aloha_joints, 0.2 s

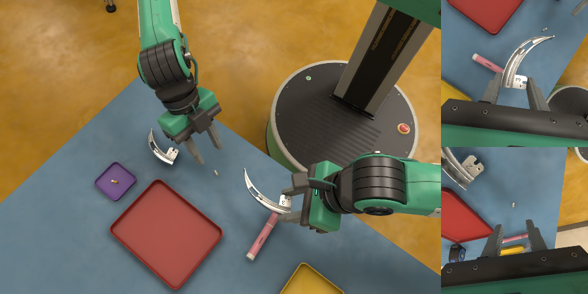R joints 64 45 -63 95 -91 74 -35, 645 -179 882, 11 49 -86, -98 22 0, 40. L joints 83 30 -89 92 -92 58 -7, 655 13 889, 18 -47 -86, -93 -37 1, 42. Torso joints 567. Camera 915 35 1610, -36 -24 -90, -57 82 0
[1.453, 0.516, -1.549, 1.608, -1.610, 1.010, -0.120, 0.38, 1.124, 0.789, -1.093, 1.654, -1.582, 1.291, -0.602, 0.36, 0.567]

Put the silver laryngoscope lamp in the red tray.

[1.454, 0.525, -1.545, 1.609, -1.603, 1.015, -0.131, 0.29, 1.118, 0.774, -1.100, 1.646, -1.598, 1.279, -0.598, 0.36, 0.567]
